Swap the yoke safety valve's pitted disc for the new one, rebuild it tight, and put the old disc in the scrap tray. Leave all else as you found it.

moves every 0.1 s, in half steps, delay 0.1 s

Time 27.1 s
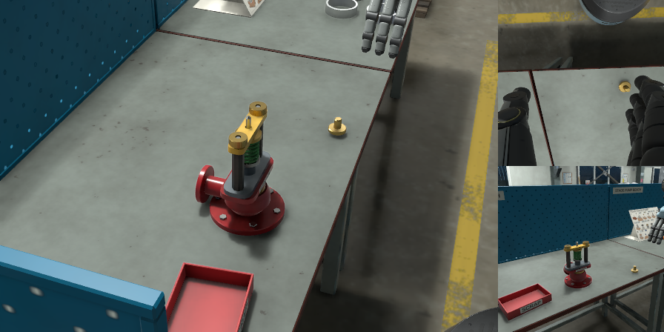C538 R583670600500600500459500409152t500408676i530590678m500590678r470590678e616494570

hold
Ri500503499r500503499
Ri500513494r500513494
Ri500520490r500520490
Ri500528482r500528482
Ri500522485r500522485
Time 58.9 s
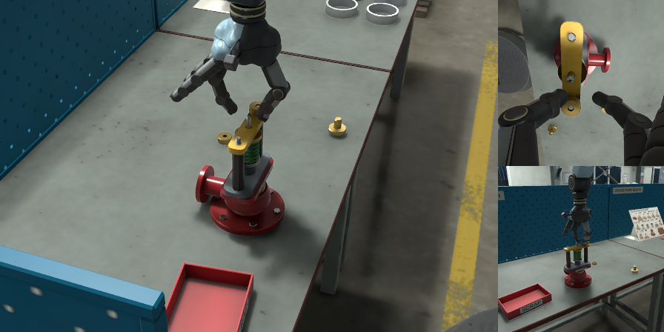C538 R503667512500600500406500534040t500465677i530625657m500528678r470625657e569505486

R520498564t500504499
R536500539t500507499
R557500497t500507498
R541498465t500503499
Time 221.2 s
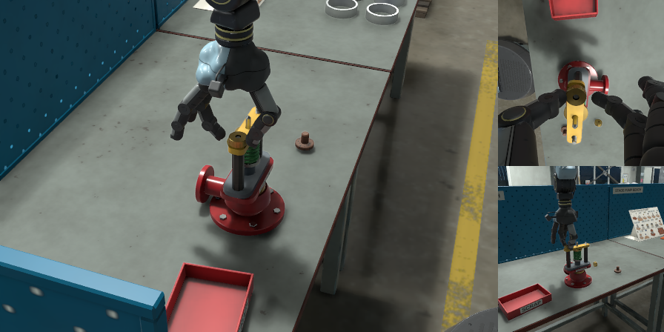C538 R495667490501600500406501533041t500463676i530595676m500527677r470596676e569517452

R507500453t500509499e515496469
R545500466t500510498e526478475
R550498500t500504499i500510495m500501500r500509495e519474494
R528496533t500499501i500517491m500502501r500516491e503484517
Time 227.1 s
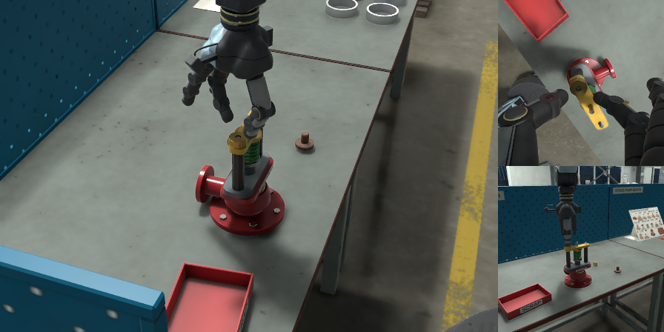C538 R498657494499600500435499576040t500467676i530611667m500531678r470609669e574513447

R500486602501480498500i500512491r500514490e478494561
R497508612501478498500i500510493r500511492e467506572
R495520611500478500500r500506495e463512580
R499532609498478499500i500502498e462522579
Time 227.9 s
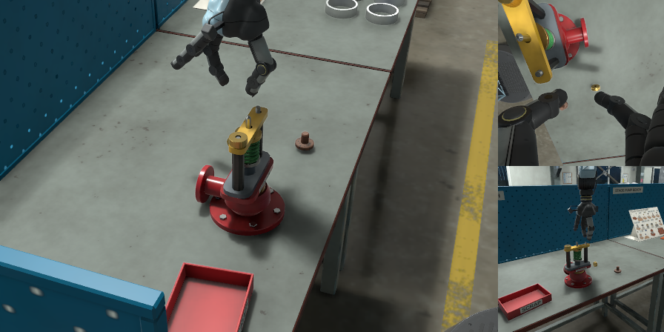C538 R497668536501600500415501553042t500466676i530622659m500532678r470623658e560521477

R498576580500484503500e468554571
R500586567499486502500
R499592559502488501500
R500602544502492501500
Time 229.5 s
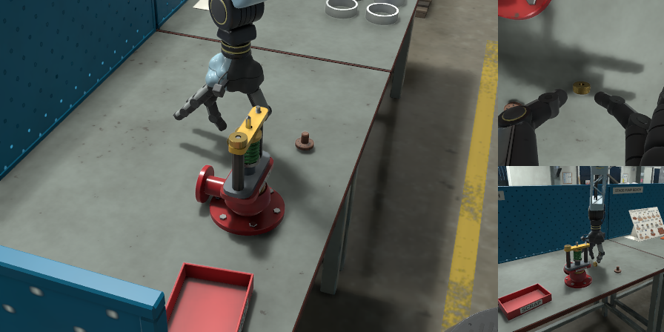C538 R496709555500600500408500540042t500466676i530622659m500532678r470623659e549552499

R500538497e494532501
R502528501t500501500i500503498m500498500r500502498
R502516501t500504500m500495500
R500508500
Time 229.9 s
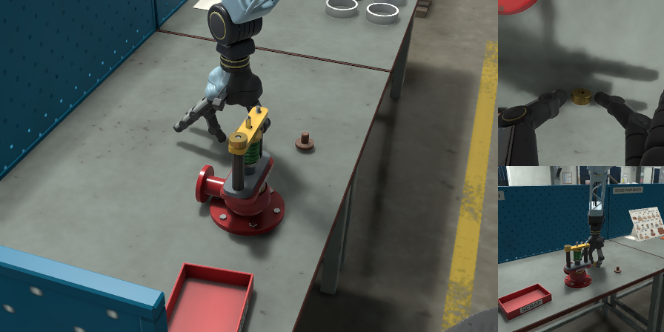C538 R496715555500600500408500540040t500467676i530623658m500530678r470622659e548558500

Rt500504500m500495500
Rt500504500m500495500
Rt500504500m500495500
Rt500504500m500495500
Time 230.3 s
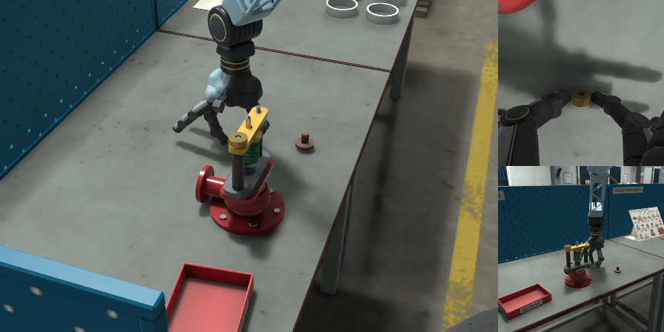C538 R496715555500600500408500540030t500472676i530625657m500525678r470622659e548558500

Rt500500501m500499500
Rt500508497i500497503m500487495r500501499
Rt500516494i500493506m500475489r500497502
Rt500523491i500493506m500466484r500493505
Ri500492506m500468485r500492506
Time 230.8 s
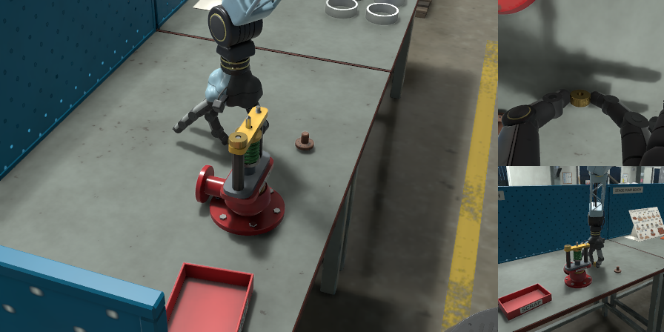C538 R496716555500600500408500540025t500473675i530621660m500522677r470618663e548558500

Ri500492506m500468485r500495504
R500496500i500492506r500498501
R500486500i500492505
R501470498497500500500i500492505r500499500
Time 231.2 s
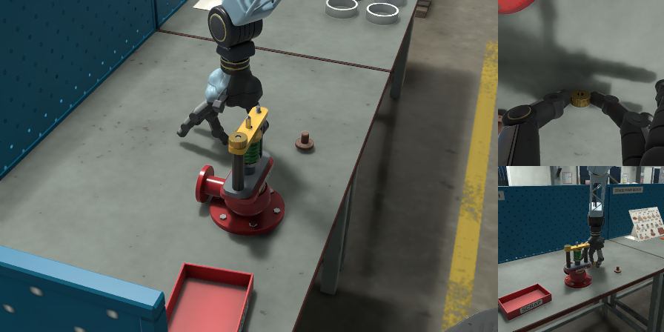C538 R496715555500600500408500540025t500474675i530612667m500522677r470609670e548557500

R503452500489500504500i500492505r500495503
R504442501480500507500i500492505r500493504
R506432502472500511500i500492504r500493504
R507430498466498512500e532430588
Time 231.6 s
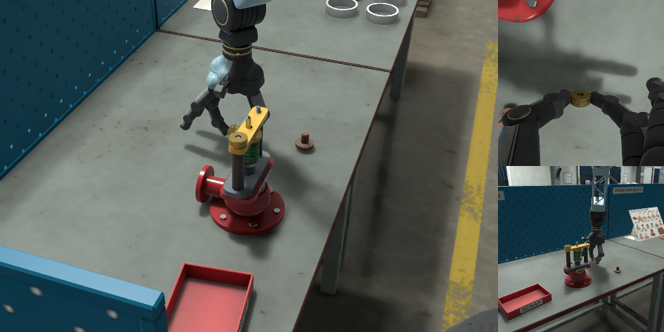C538 R496705554496600491408500539025t500474675i530602673m500522677r470604672e551545510

R509428492463498513500i500496502r500496502e535438588
R510430490462498514500i500496502r500496502e537446587
R510434487462500514500
R511436486462498514500
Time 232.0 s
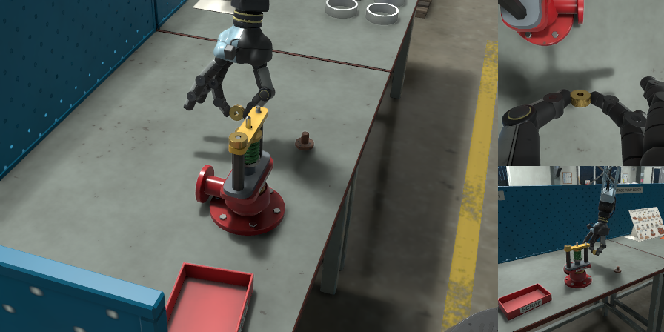C538 R498691552487594467408500538025t500474675i530596676m500522677r470599675e559533526

R511442481462498514500
R513446480462498514500r500498501
R515454476460498513500
R515456473459500515500
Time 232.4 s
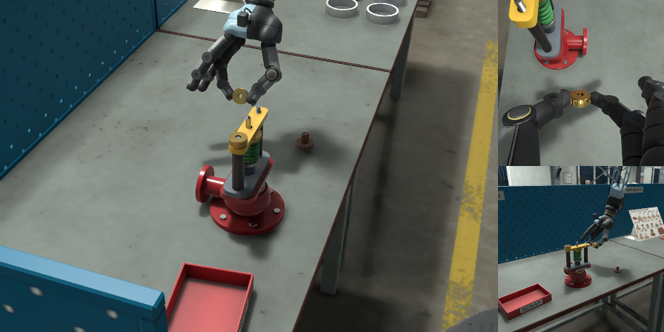C538 R500679547479581445407501537025t500474675i530595677m500522677r470597676e566529541

R514460471459500515500
R513462470462498514500e521518555
R512468467462498514500
R512474464462498514500
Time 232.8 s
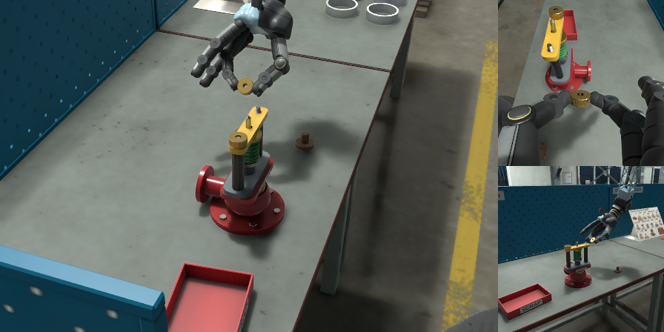C538 R502671541472561426407501536025t500474675i530595677m500522677r470597676e571531553

R515478463460498513500
R515480463460498513500
R511486461462500514500
R511490458462500514500e506560542
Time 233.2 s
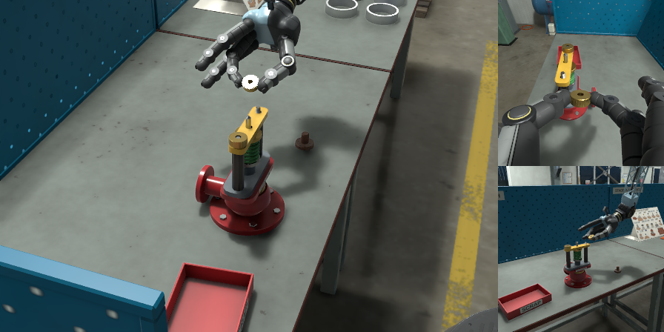C538 R505665533468537413406501535025t500474675i530595677m500522677r470597676e574539563

R511496458462498514500e503570537
R508498459464498515500e503570532
R507502463468500513500e501568526
R506502465473500510500e500560520
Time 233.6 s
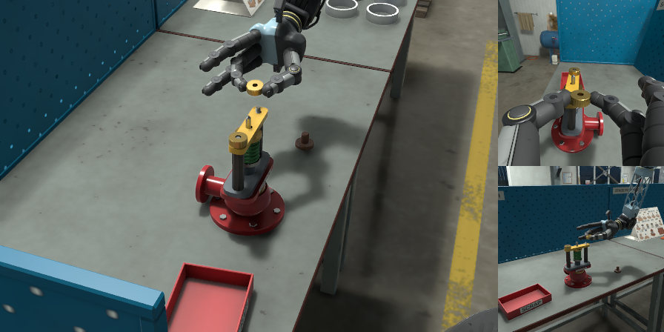C538 R506664524466511406406500534025t500474675i530595677m500522677r470597676e575552569

R506506465484500505500
R504508468490500503500
R503504480
R502502491
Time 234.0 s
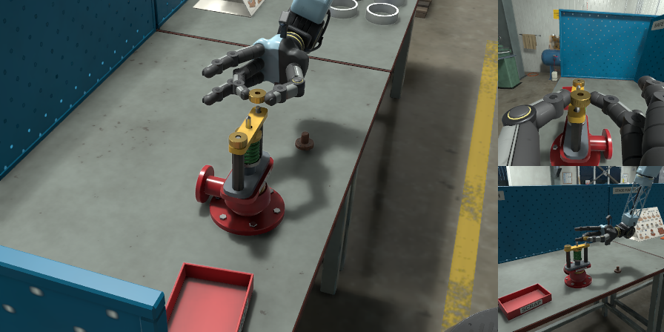C538 R507665517466499406406500534025t500474675i530595677m500522677r470597676e574558570

hold
hold
R500502500
R501506498
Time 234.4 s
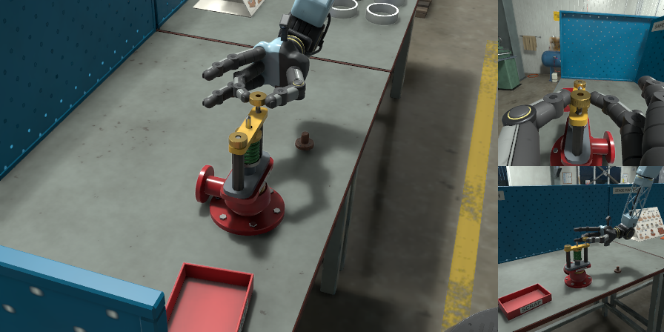C538 R507665517466499406406500534025t500474675i530595677m500522677r470597676e574558570

R501510498
R501510498
R500508500
R500508500
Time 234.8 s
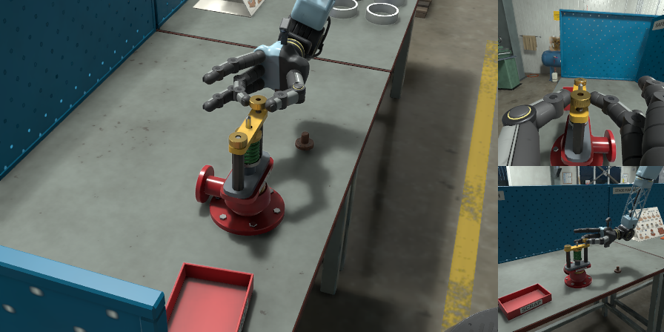C538 R508667516466499406406500534025t500474675i530595677m500522677r470597676e574560570

R500508500
R500508500
R500506500
R502506501
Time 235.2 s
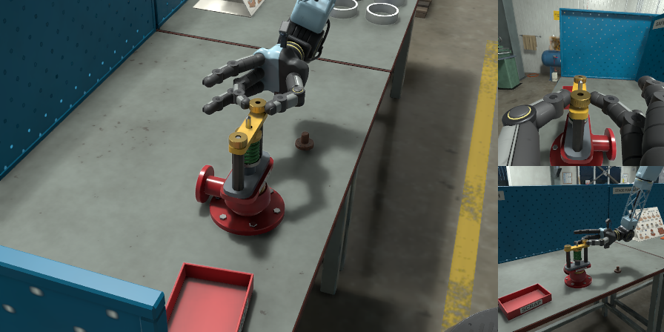C538 R507668517466499406406500534025t500474675i530595677m500522677r470597676e574562571

hold
R500502500
hold
R500500500
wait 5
Rm500470487
Rt500510497m500485495
Rt500499500m500499500
Rm500501500
Rt500499500
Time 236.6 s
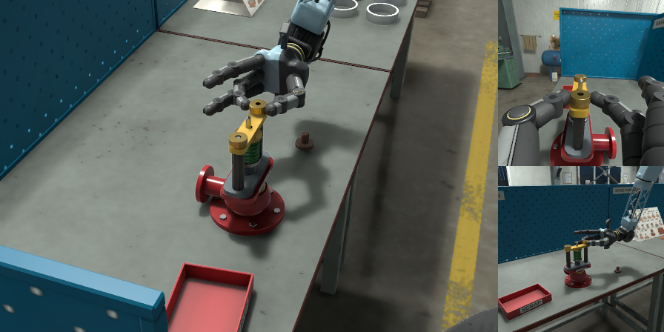C538 R508669517466499406406500534029t500472675i530595677m500524678r470597676e574562571

hold
Rt500499500m500501500
Rt500495500i500504498m500506500r500504498
Rt500493500i500516491m500508500r500515491
Ri500520488r500517490
Rt500498500i500520487m500503500r500516490
Ri500515489r500515489
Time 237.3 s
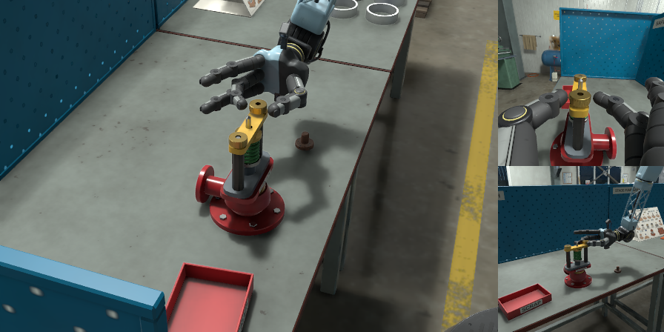C538 R507669517466499406406500534042t500466676i530610668m500531678r470610668e574562571

Ri500511492r500511491
R500498500504500498500i500507494r500508493
R502494501510500497500
R502488501516500495500
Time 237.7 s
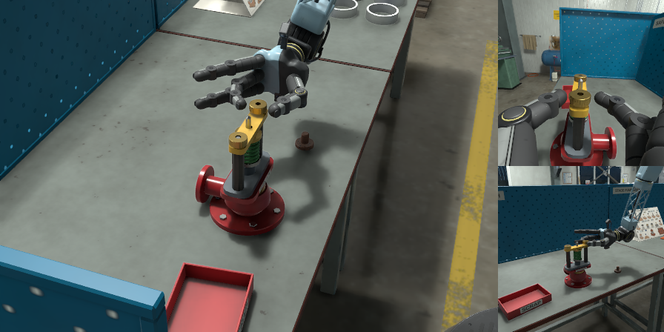C538 R507669517466501406406500534042t500466676i530623658m500531678r470623658e574560570

R502486504526500492500r500501499
R500482503531500488500
R500480500534498488500i500501500
R500482497537498487500
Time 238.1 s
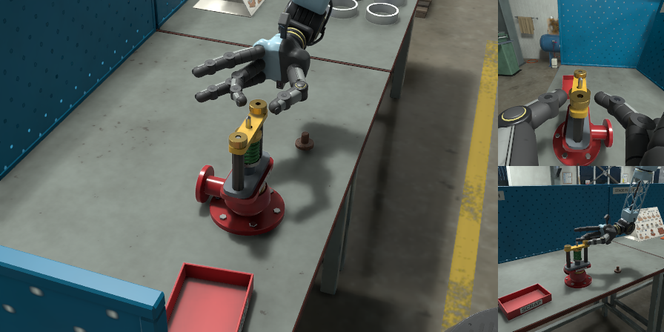C538 R508666517466520408406500534042t500466676i530624657m500531678r470624657e573543564

R500484497540500487500
R500484497538500486500e495408426
R500484497537500487500e495414422
R498486496537498487500
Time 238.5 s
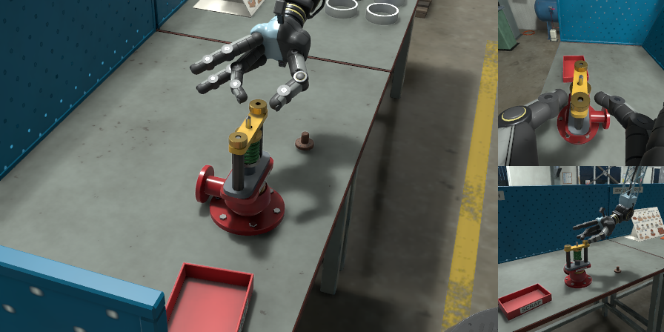C538 R508664517470546416406500534042t500466676i530625657m500531678r470624657e572525550

R498486496537498487500
R499488494538500486500
R500490493538500486500
R499492492538500486500
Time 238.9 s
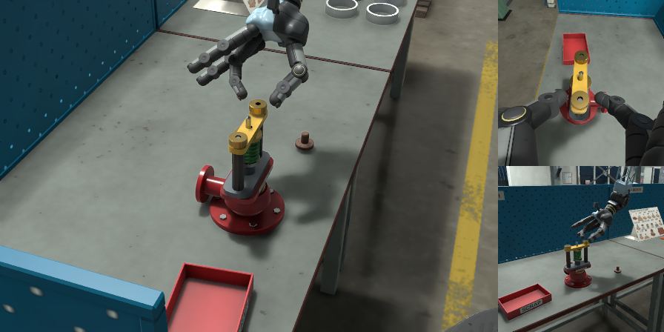C538 R508662517475568431406500534042t500466676i530625657m500531678r470624657e573511534

R498494493538500486500
R496494492537500487500
R497496490538498489500e497468393
R499498492538498486500
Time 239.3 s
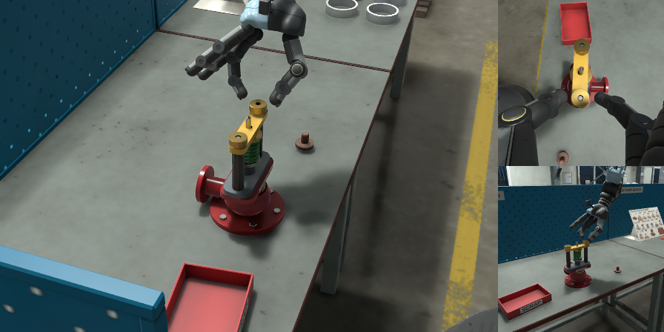C538 R507661516482585451406500534042t500466676i530625657m500531678r470624657e573503516

R499500492538500486500
R496502492538500486500
R499504492538500486500
R499504492537500487500e494508396
